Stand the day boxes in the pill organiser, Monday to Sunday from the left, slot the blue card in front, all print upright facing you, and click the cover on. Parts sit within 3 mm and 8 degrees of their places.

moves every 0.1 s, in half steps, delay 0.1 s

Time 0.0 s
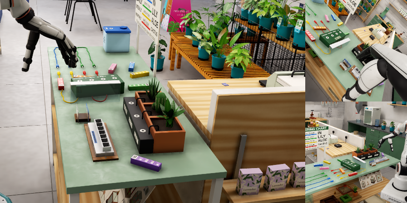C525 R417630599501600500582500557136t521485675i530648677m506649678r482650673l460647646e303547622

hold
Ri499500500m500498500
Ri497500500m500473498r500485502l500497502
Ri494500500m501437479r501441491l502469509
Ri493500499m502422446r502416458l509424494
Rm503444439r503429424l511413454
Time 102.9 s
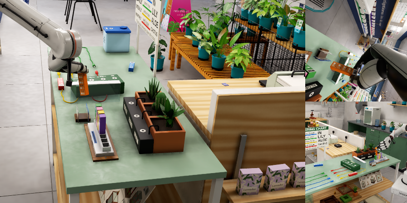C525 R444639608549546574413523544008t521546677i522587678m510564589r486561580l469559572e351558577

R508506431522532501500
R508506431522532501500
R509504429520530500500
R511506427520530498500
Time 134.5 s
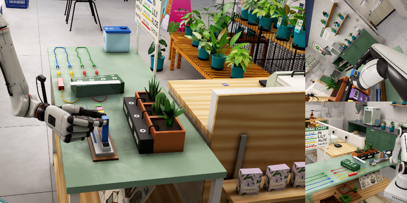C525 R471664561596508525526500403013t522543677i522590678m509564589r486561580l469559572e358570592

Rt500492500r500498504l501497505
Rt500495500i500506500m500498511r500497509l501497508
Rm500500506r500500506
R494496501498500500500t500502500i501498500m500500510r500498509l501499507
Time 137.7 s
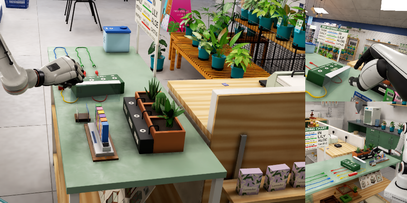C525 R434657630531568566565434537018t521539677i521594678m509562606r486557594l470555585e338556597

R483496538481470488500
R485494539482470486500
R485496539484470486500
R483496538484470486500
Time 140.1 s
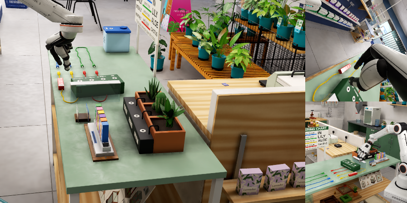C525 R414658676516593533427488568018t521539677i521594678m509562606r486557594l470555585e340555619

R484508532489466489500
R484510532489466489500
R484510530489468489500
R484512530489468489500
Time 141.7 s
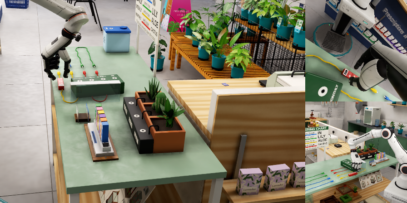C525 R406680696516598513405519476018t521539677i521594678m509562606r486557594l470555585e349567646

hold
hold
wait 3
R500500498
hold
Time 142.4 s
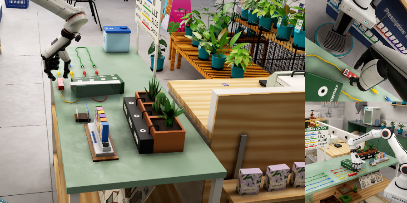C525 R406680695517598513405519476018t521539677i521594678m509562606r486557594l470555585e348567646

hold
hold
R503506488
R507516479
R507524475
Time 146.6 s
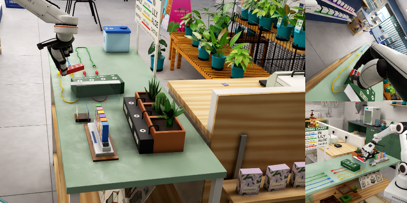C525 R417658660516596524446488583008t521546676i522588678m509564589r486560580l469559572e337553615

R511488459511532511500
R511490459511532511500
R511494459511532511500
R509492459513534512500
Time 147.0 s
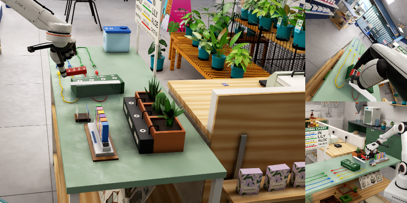C525 R420656651514595529470476592008t521546676i522588678m509564589r486560580l469559572e335553611

R511492459513534512500
R511492459513532512500
R511492459513532512500
R509492457515532512500
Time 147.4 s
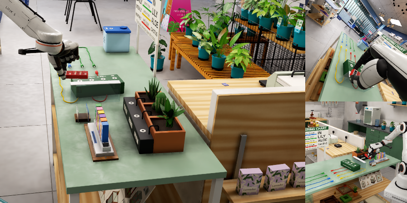C525 R423654641513592536501463593008t521546676i522588678m509564589r486560580l469559572e333552606

R509492457515532512500
R511492457515532512500
R511492459515532512500
R511494457517530512500
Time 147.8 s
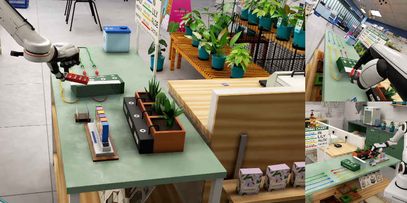C525 R425653633514589543524455586008t521546676i522588678m509564589r486560580l469559572e332552603

R509494457517530512500
R509492457517530510500
R509492457517530510500
R509494457519530510500
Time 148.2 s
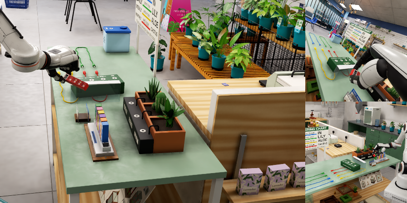C525 R428651624517584551547448571008t521546676i522588678m509564589r486560580l469559572e331553600

R511494457519530510500t504524492
R511494455519530510500
R510492453521530511500
R509492455521530511500
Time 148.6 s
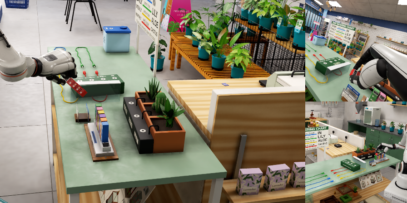C525 R431649614523577559565443550008t522546676i522588678m509564589r486560580l469559572e331553597

R509492455521530509500
R512492453521528509500
R510494453523528509500
R510494453523528507500
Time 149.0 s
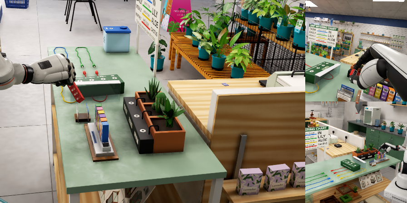C525 R433647604531569566578442523008t522546676i522588678m509564589r486560580l469559572e330553594

R510494451523528507500
R512494451523528507500
R512494451525528507500
R510492449526526505500
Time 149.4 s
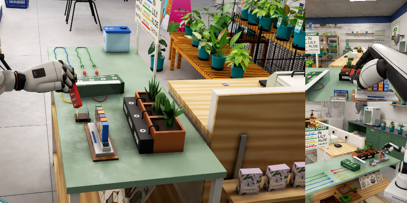C525 R437645593542558570583445496008t522546676i522588678m509564589r486560580l469559572e330554591

R510492447526526505500
R512492449526526503500
R512494449526526503500
R512494447528526503500
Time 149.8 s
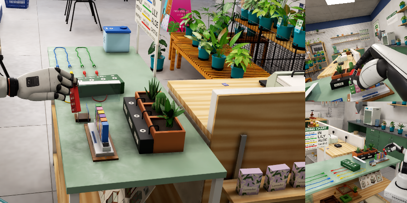C525 R440643581554545571582452469008t522546676i522588678m509564589r486560580l469559572e330555588

R513492445528526501500
R515492443528526499500
R515494443528524499500
R517496444529524497500
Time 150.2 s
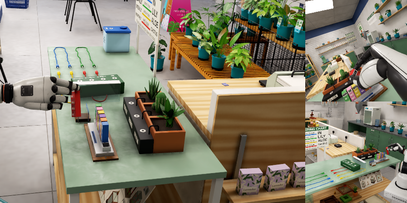C525 R444641568567531568574463444008t522546676i522588678m509564589r486560580l469559572e332557585

R519496444529524497500
R521498444530524498500
R523500442531522496500
R529506443531522494500
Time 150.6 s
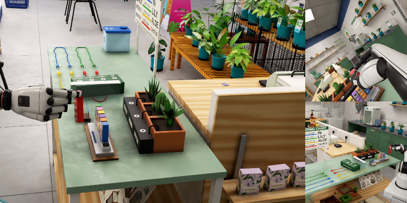C525 R448639555578515561562477425008t522546676i522588678m509564589r486560580l469559572e335559582

R533510443531522494500
R538520450531520494500
R541528459533518494500
R547542473535516496500
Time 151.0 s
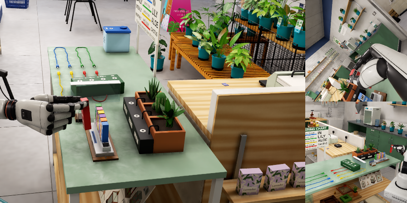C525 R456641541586497550550494414008t522546676i522588678m509564589r486560580l469559572e342565577

R548550490535514496500t502524492i505473490
R540548505527508497500
R529540513518504500500
R515522512
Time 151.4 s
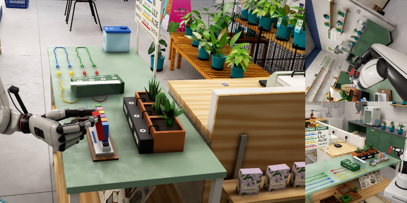C525 R466651537590483541543514411008t522546676i523588678m509564589r486560580l469559572e352574575

R505506507502502502500
hold
hold
hold
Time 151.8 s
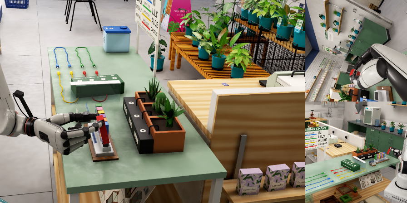C525 R468654538590482539542518411008t521546676i524588678m509564589r486560580l469559572e355575575

hold
R498498504
R497498506
hold
R500498502t504524492
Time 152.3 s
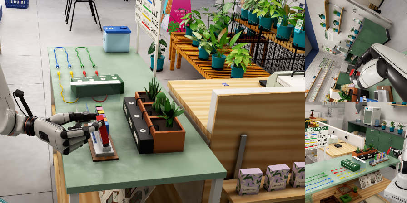C525 R468654538591482539542518411008t521546676i524588678m509564589r486560580l469559572e355575575

hold
hold
R499500510502500500500
R498502518504502502500
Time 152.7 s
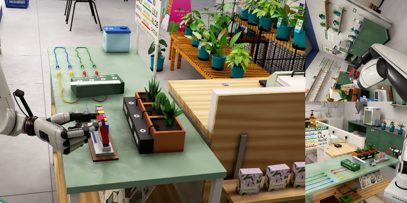C525 R468654539590482539542518411008t522546676i524588678m509564589r486560580l469559572e355575575

R498506520
R499510522502502502500
R501514524
R502516530
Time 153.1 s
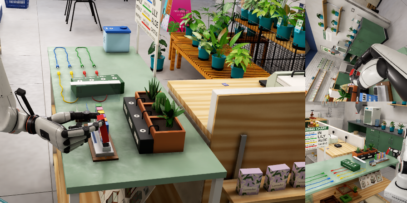C525 R468655542591483537540520411008t522546676i524588678m509564589r486560580l469559572e355574578

R502518530
R499518522
R498516514
R499514508t505524492
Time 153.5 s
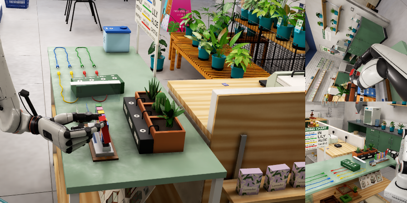C525 R469660548591483537540521411008t522546676i524588678m509564589r486560580l469559572e358576579

R500510504
R496506500
R493502495
R491500493
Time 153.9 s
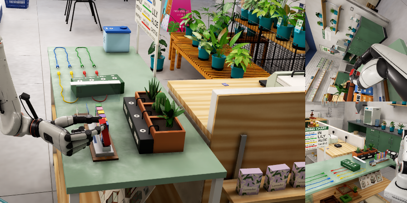C525 R469662549591483537540520411008t522546676i524588678m509564589r486560580l469559572e360578579

R491500489498500502500
R493498489493500505500
R502492500485500510500
R509490513476500515500
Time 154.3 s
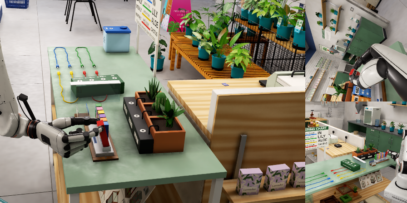C525 R468663546592486537540519410008t523546676i524588678m509564589r486560580l469559572e359577577

R512490522472500517500
R512490522474500517500
R510494521478500516500
R508498521482500512500
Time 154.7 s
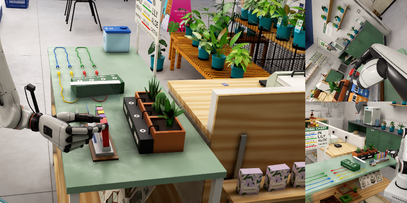C525 R470662550592503538538507408008t524546676i524588678m509564589r486560580l469559572e356572582

R506502517
R503504510500500500500
R498502504504500498500
R498498502502500498500
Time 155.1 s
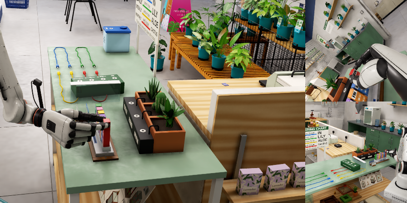C525 R472663553592511538538502407008t523546676i524588678m509564589r486560580l469559572e355571584

hold
R498498502
Rt503518495i502479493
R498500502502500498500t501506498i500493498
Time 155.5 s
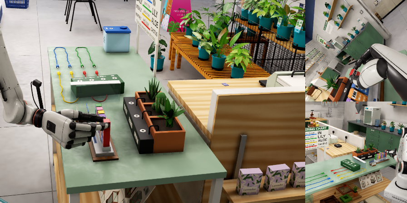C525 R472663553592510538538502407008t523546676i524588678m509564589r486560580l469559572e356571584

R498502504504500496500t500499500i500501500
R498502504t500499500i500501500
Rt500499500i500502500
Rt501498500i500502500
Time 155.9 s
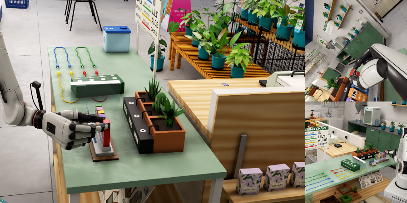C525 R472664553592508538538503408011t522544677i524590679m509564589r486560580l469559572e357572584

Rt501494500i500505500m500499502r500499502l500499502
Rt500491500i499507499m500499508r500496504
Rt499493500i498506499m500500510r500498508l501497507
Rm500500509r500499506l501498504
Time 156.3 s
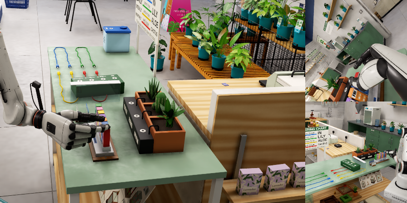C525 R472664553592508538538503408021t523537677i523596678m509563594r486558583l469558574e357572584

Rt499499500m500499508r500500504l501498507
R496496502t499504500i499498500m500499507r500499507l501499507
R482484502496496502500t499510500i499492500
R467474506487492505500t500512500i500489500
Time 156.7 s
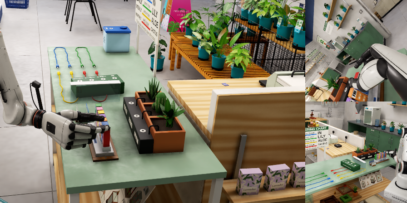C525 R471663554592508538538503408021t521537677i521598678m509562604r486557591l470555583e356572584

R467474522479486508500t500510500i501488500
R477482542473482511500t500502499i500497499l500500499
R484488548471480511500t501510497i502490497m500500497r500501497l500500497
R484490550471480511500t500501500i500497500m500500501r500501500l500500499
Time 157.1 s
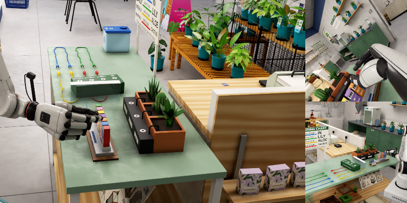C525 R465659560587521545548491413005t521548676i522587677m509562605r486557594l470556584e349566585

R484492550471480511500t501506499i501493499m500500499r500500499l500500499
R486490553470478513500t501511496i502488496m500500496r499501497l500501497
R488492553470478513500t499497501i499503501m500500501r500500501l500500501
R488492553471478511500t500501500i500499500m500499500r499500500l501500500
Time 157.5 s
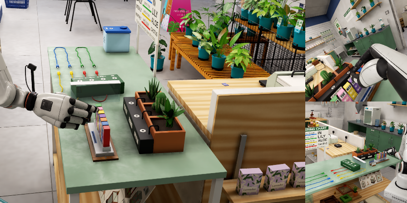C525 R462659571577539551561477424000t523557673i524576675m509562602r486558590l469556581e343560590

R488492553471478511500t499492503i498508503m500500504r500499503l501499503
R488492553470480513500t500501500i500499500m500500501r500500501l501500501
R490494553470480513500t499496501i499504501r500500502
R489494555471478511500i500502501r500500501l500500501
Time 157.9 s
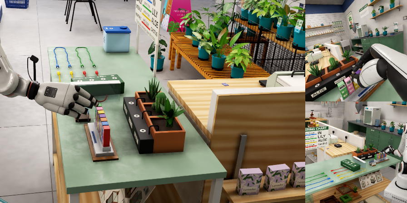C525 R459659583565557550574468441000t522552676i523581677m509562605r486557593l470555584e337556595

R489494555471480511500
R489494555470480513500
R489496555470480513500
R489498555471480511500
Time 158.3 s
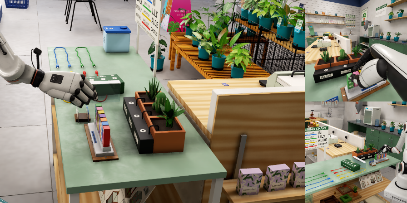C525 R456659594552573544585463461002t521550676i523584678m509562605r486557594l470555585e330552601

R489500557471478511500
R489502557470478513500
R489504555470480513500
R489508555471480511500
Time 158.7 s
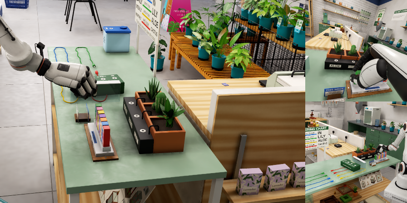C525 R453660606539586533592465483002t521550676i523584678m509562605r486557594l470555585e325550607

R489512555471480511500
R490518551471480511500
R493526545471480511500
R494534538473480511500
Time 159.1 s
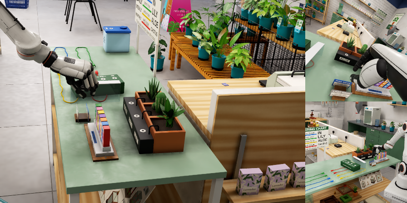C525 R451665617528595516596471505002t521550676i523584678m509562605r486557594l470555585e322549611

R495540526479484510500
R499540512485490506500
R497526506492494503500
R498508502
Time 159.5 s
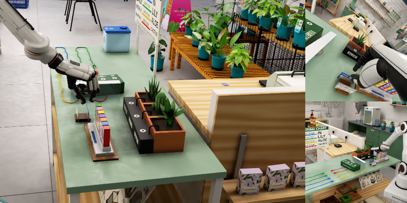C525 R450674621520598504596479518002t521550676i523584678m509562605r486557594l470555585e327550612

hold
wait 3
R498498498
hold
hold
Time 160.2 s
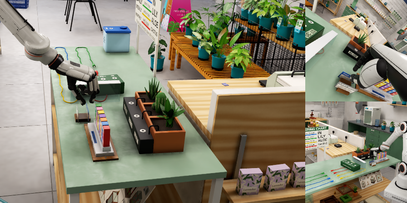C525 R450674621520598504596479519002t521550676i523584678m509562605r486557594l470555585e328550612

hold
R502508498
R504518498500502500500
R502524498
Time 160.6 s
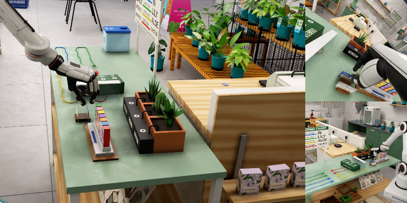C525 R450675621520598504596479519002t521550676i523584678m509562605r486557594l470555585e328550612

R500524500
R500522500
R498518500
R498510500
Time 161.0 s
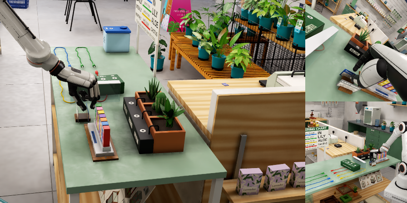C525 R451681621520598504596479518002t521550676i523584678m509562605r486557594l470555585e333552612

hold
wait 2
Rt500504501i500495500
hold
Rt500505500i500494500
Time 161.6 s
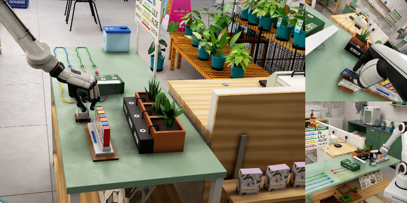C525 R451681621520598504596479518001t521550676i523583679m509562605r486557594l470555585e334552612

Rt500506500i501494500
Rt500506500i501494500
Rt500505500
Rt501503498i501494498r500500499l501500499
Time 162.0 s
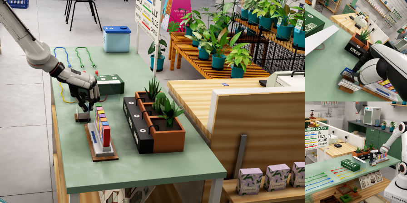C525 R451681621520598504596479518000t521556677i523576679m509562605r486557594l470555585e334552612

Rt501508496i502490496m500500496r500500496l501501497
Rt501512495i502487495l501501496
Rm500500495r500500496l501501496
Rt501513496m500500495r500500496l501501496
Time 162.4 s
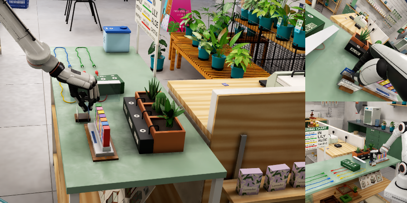C525 R451682621520598504596479518000t521556676i524574678m509562602r486557591l470556582e334552612

R499486494500500498500r500500496
R500464486498502498500m500500496r500501496l500501497
R500452464496502496500m500500496r500501496l500501497
R500460434495502491500
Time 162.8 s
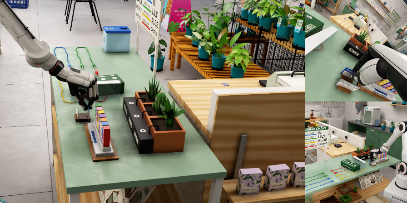C525 R451678619521598503596478518000t521557676i523574678m509562597r486557586l470557578e331551612

R501474409493504491500m500500496r500501496l500501497
R504480400493506491500m500500496l500501497
R506482396493504489500
R504486396491504489500t502512496m500502498r499502498l500501498
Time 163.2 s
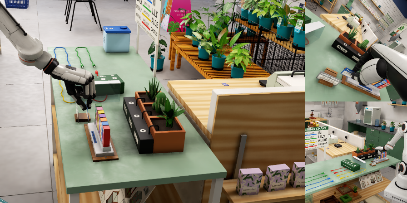C525 R452671601528596498595473516000t521557676i523574678m509562592r486558582l469559574e327550608

R508492400491504491500
R513496409491506491500
R518506432493504491500m500500499r500502499
R524516467
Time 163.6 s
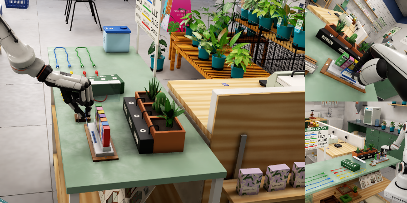C525 R454669578535593492593467515000t521557676i523574678m509564590r486560580l469560572e330552603

R523518489496502498500
hold
R500500502
hold
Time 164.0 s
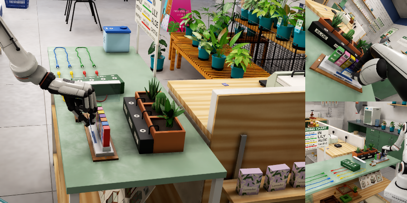C525 R459672573537592490592465515000t521557676i523574678m509564589r486561579l469560572e335554600

hold
R500498502
hold
R500498502
hold
